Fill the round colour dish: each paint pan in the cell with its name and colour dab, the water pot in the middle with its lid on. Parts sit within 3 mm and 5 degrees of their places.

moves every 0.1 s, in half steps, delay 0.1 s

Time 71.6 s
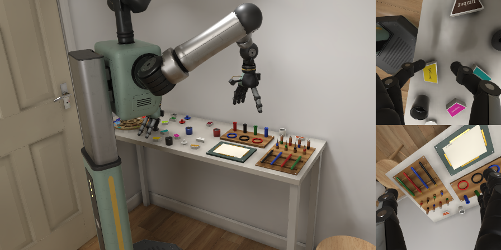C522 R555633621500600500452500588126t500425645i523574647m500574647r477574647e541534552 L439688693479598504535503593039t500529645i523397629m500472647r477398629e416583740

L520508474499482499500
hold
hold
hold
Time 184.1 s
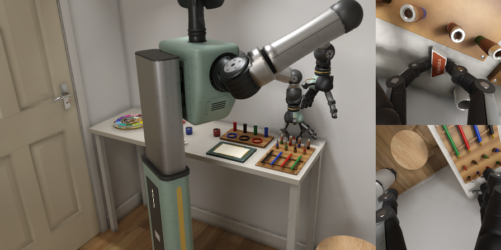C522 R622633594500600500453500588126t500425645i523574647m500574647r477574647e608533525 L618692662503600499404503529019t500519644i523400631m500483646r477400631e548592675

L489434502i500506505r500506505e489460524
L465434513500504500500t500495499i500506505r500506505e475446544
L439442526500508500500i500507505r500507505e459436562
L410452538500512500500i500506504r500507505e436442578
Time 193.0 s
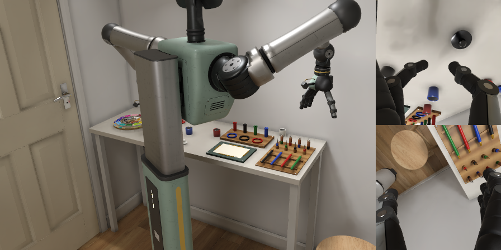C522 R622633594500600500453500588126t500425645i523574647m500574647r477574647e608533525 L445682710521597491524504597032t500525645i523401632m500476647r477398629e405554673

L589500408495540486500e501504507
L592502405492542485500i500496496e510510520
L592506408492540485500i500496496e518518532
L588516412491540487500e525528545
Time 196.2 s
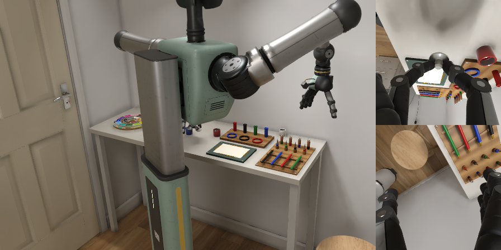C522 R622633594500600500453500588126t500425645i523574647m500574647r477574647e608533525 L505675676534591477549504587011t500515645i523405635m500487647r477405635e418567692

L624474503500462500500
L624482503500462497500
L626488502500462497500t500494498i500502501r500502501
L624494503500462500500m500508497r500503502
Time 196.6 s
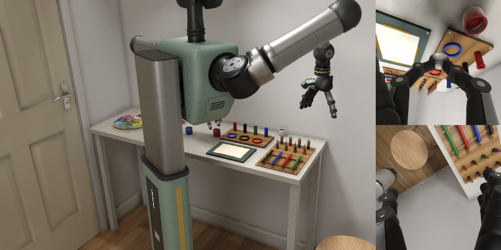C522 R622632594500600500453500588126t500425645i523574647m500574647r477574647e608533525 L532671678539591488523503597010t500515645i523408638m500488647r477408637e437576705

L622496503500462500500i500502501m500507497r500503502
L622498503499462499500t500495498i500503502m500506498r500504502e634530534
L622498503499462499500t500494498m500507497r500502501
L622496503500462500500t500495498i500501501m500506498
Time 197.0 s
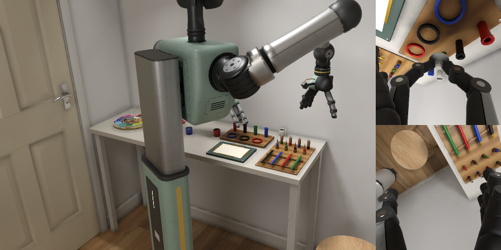C522 R622633594500600500453500588126t500425645i523574647m500574647r477574647e608533525 L560671680541591499495504600010t500515645i523411640m500487647r477412640e466583714

L622498500500462500500t500494498m500507497
L623502501501462499500i500501500m500508497
L620510501500462500500t500493498m500509497r500502501
L619524503500462500500i500502501r500504502
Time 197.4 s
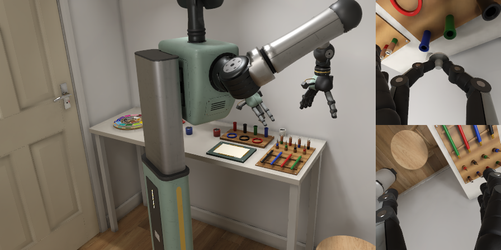C522 R622632594500600500453500588126t500425645i523574647m500574647r477574647e608533525 L587673681539591510467504594010t500515645i523413640m500488647r477412640e496588711

L612546504500464500500t500493497i500504502e623530450
L591550501500470500500r500504502e597528452
L559538500501478499500i500504502e568524459
L531524501501486499500e541516474
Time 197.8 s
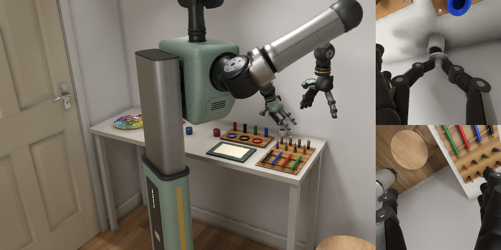C522 R622633594500600500453500588126t500425645i523574647m500574647r477574647e608533525 L607682682536592519446503584010t500515645i523416642m500487647r477417642e518594702

L508508500
Lt500495498i500499500m500507497r500499500
Li500496498m500506498r500496498
Li500495497r500495497
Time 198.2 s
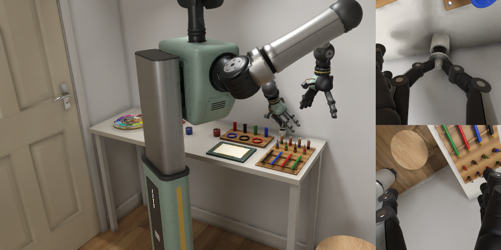C522 R622632594500600500453500588126t500425645i523574647m500574647r477574647e608533525 L609683682536591520444503583010t500515645i523416642m500487647r477416642e519594701

Li500495497r500495497
Lr500496498
L500498500
hold
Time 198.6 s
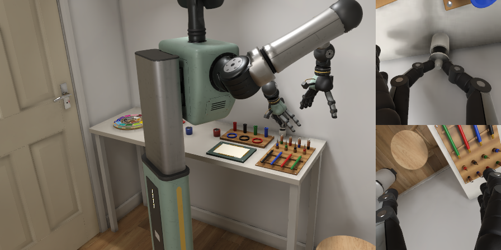C522 R622633594500600500453500588126t500425645i523574647m500574647r477574647e608533525 L609683683536591520444503583010t500515645i523411639m500487647r477410639e519594701

hold
Li500498499r500499499
hold
L499500499500498500500
L497504500494498503500
L496508498490500507500
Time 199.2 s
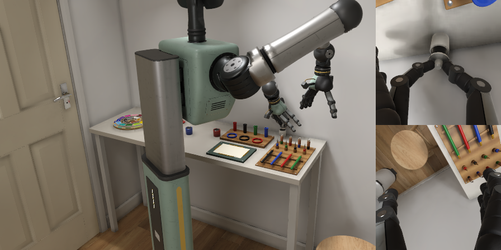C522 R622632594500600500453500588126t500425645i523574647m500574647r477574647e608533525 L609684682535592519444504583010t500515645i523409638m500487647r477409638e519595701

L496508498491500505500
L497508497
L497508500
L497506500
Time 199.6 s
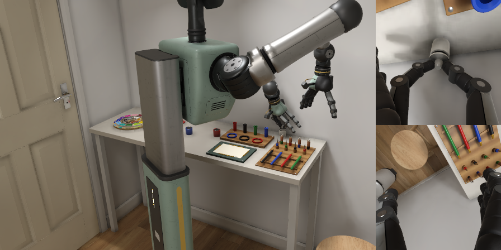C522 R622633594500600500453500588126t500425645i523574647m500574647r477574647e608533525 L609686682532593515444506582010t500515645i523409638m500487647r477409638e520595700

hold
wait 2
L499500499t500498499m500503499
Lt500501500m500501500
L499500499m500499500
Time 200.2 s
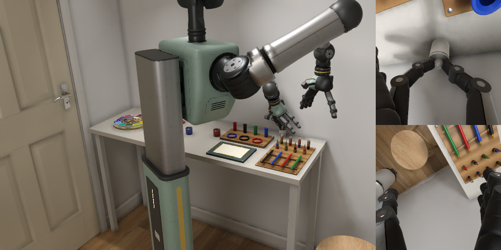C522 R622632594500600500453500588126t500425645i523574647m500574647r477574647e608533525 L608687682532593515444506582011t500515645i523409638m500487647r477409638e520596700

Lt500501500
Lt500501500m500498500
L497494500t500502500
L496480498t500505500i500499500m500495500r500499500
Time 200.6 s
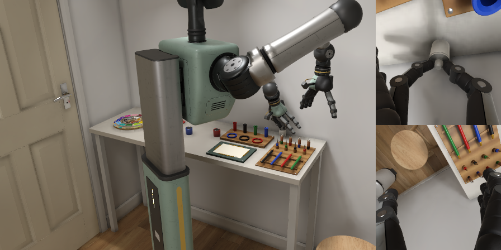C522 R622632594500600500453500588126t500425645i523574647m500574647r477574647e608533525 L609687682532593515444506582014t500517645i523409638m500486647r477409638e520596700

L499468499t500508500i500494496m500492500r500494496
L499480499503500497500t500510499i500492494m500490499r500492494
L497502497507500496500t500511499m500489499r500492494
L496512496507500496500t500511500i500495496m500489500r500494495
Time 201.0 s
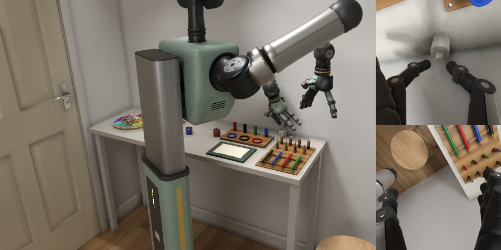C522 R622632594500600500453500588126t500425645i523574647m500574647r477574647e608533525 L608683682534593517444506582029t500524645i523403634m500478647r477403634e519595701

L499512496507500496500i500496496m500492500
Lr500498498
Lt500502500
Li500498498
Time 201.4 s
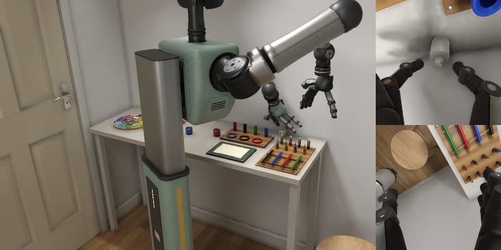C522 R622633594500600500453500588126t500425645i523574647m500574647r477574647e608533525 L608685682535591520444504583047t500533645i523399630m500469647r477399630e519596700

L497498500r500499499
hold
hold
L499520499500502500500t500496500m500504500
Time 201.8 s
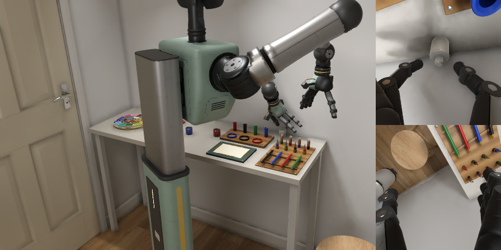C522 R622632594500600500453500588126t500425645i523574647m500574647r477574647e608533525 L608685682536591520444504583048t500533645i523398629m500468647r477398629e519596701

L499540501t500495500m500505500
L499534501t500495500m500505500
L499516501t500494500m500505500
L499504499t500494500m500505500
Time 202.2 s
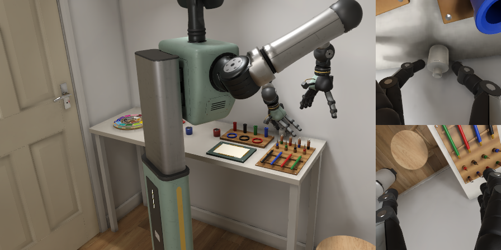C522 R622633594500600500453500588126t500425645i523574647m500574647r477574647e608533525 L608692682536591520444504583039t500529645i523398629m500473647r477397629e519599700

Lt500494500m500505500
Lt500494500m500505500
Lt500499500m500501500
Lt500496499i500501501m500506498r500502502
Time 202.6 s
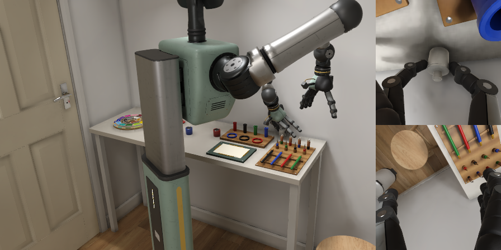C522 R622632594500600500453500588126t500425645i523574647m500574647r477574647e608533525 L608692682536591520444504583031t500524646i523398629m500476647r477397629e519599699

L497496500t500495498i500505504m500510497r500506505
L497484500i500506505m500509497
L494468500t500493498i500506505m500509498r500506505
L480450505501494501500i500506505r500506505e491474514
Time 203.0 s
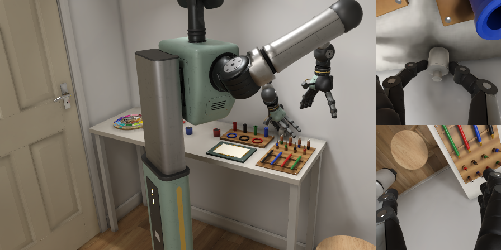C522 R622633594500600500453500588126t500425645i523574647m500574647r477574647e608533525 L608690682536591520444504583029t500524645i523402633m500477646r477402633e518598700

L457436512500486500500i500507505r500507505e481464520
L425434525500480500500t500494498i500507505r500507505e452468533
L395444536500476500500i500507504m500510497e430474536
L382452543500472500500i500507504r500505503
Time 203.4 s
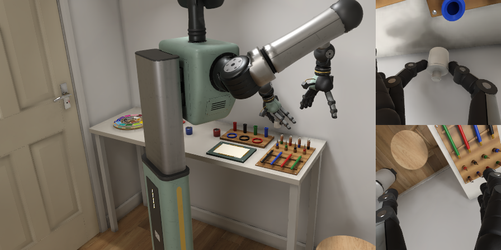C522 R622633594500600500453500588126t500425645i523574647m500574647r477574647e608533525 L596678687533591524436504576029t500523645i523409638m500477647r477410639e508591707

L379460545501470501500i500506504e419468533
L380470544501470501500i500505503m500509497e422458528
L381478541501472501500r500503502e420456522
L381488541500472503500e411468519
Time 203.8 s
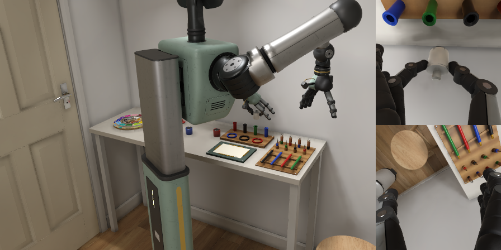C522 R622633594500600500453500588126t500425645i523574647m500574647r477574647e608533525 L570670697528591531421504561029t500524645i523416642m500477647r477414641e489583713

L378492544499470501500e402480508
L378496544499470501500
L379498543501472501500
L382498543501472501500
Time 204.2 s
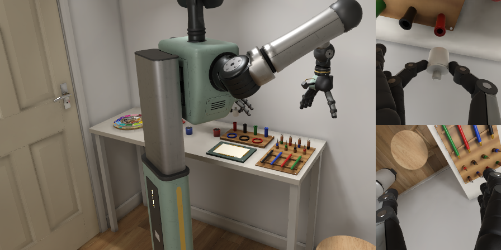C522 R622632594500600500453500588126t500425645i523574647m500574647r477574647e608533525 L544669706520591535409504542029t500524645i523417643m500477646r477416643e465579714

L380498544501472501500
L379498543500472500500
L379498543500472500500
L380496544501472501500
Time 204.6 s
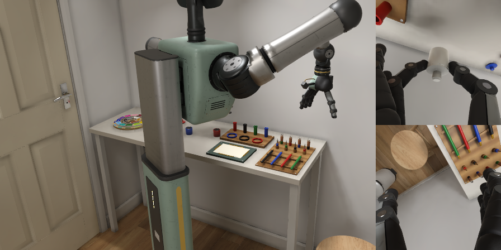C522 R622632594500600500453500588126t500425645i523574647m500574647r477574647e608533525 L517669716512591539402503522029t500524645i523417643m500477646r477416643e439576706

L379496545501472501500
L381498541500472500500e407482439
L378498544500470500500e414486432
L382496543501472501500e429488434
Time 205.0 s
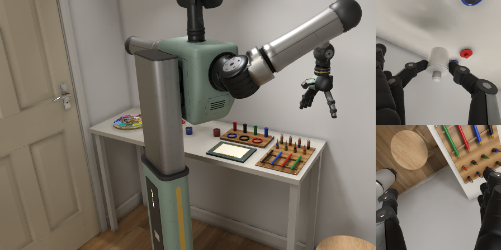C522 R622633594500600500453500588126t500425645i523574647m500574647r477574647e608533525 L491669726503591541400503500029t500524645i523418643m500477646r477416643e418572693

L379496543501472501500e438486438
L379498543500472500500e446486438
L380498544500472500500e456490443
L379496545503472500500e464490452
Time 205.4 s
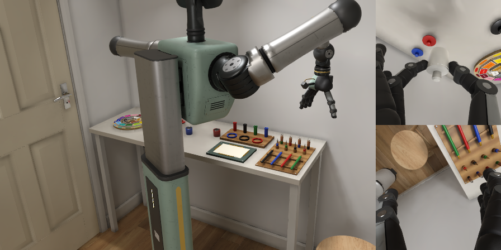C522 R622633594500600500453500588126t500425645i523574647m500574647r477574647e608533525 L465669736494591540402503479029t500524645i523418643m500477646r477416643e406570679

L380496544503472500500e473492462
L381496541500472500500e480496469
L381498541500472500500e484502474
L380506544500470500500
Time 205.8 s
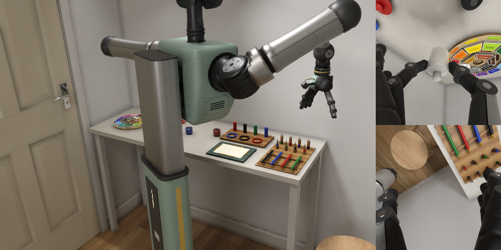C522 R622633594500600500453500588126t500425645i523574647m500574647r477574647e608533525 L438669746485591538409503459029t500524645i523418643m500477646r477416643e401569670

L382520543500470500500
L382536543501472501500
L391548540503474500500
L408552533503476500500
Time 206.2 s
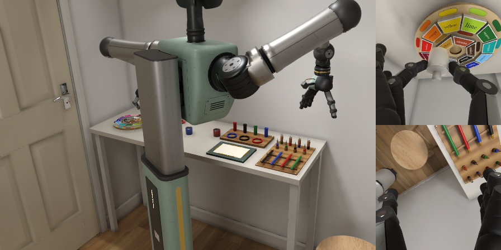C522 R622632594500600500453500588126t500425645i523574647m500574647r477574647e608533525 L412675755477591534420502440029t500524645i523418643m500477646r477416643e402571673

L434550522500480500500e518532529
L464536511500488500500
L489520502
L497508497
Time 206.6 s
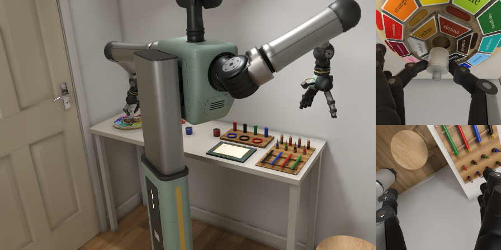C522 R622632594500600500453500588126t500425645i523574647m500574647r477574647e608533525 L400685760474591531428503431029t500524645i523418643m500477646r477416643e405576677

hold
hold
hold
L502510496501500499500
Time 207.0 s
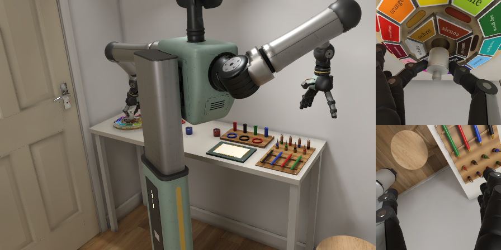C522 R622632594500600500453500588126t500425645i523574647m500574647r477574647e608533525 L400686760473591531428503431029t500524645i523418643m500477646r477416643e405576677

L502520493503498497500
L502518493
L500510494
L500508497
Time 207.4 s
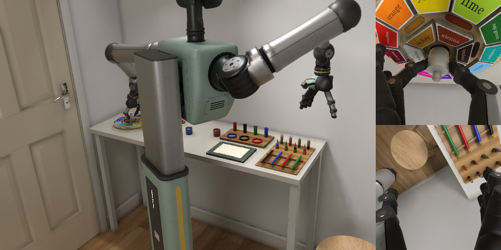C522 R622632594500600500453500588126t500425645i523574647m500574647r477574647e608533525 L400689759474591532428504430029t500524645i523418643m500477646r477416643e405577677

L499508499
hold
hold
hold
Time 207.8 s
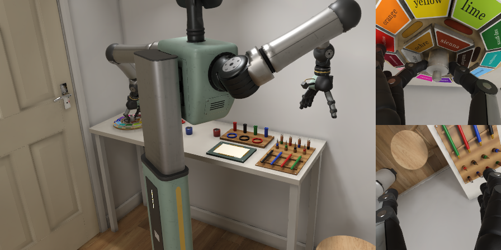C522 R622632594500600500453500588126t500425645i523574647m500574647r477574647e608533525 L400691759474591532428504430029t500524645i523418643m500477646r477416643e405578678

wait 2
L500496497
hold
L499498496
L499498496
hold
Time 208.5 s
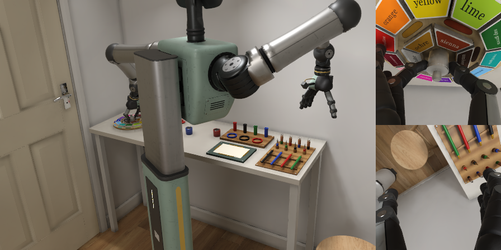C522 R622632594500600500453500588126t500425645i523574647m500574647r477574647e608533525 L400691759474591532428504430029t500524645i523418643m500477646r477416643e405578678

Lt500496499m500507498r500499499
L500498497t500499500m500502500r500499500
L500500497t500501500m500499500r500500501
hold
Lt500501500m500499500
L499496499t500502500r500501500
L499492499t500504500m500497500
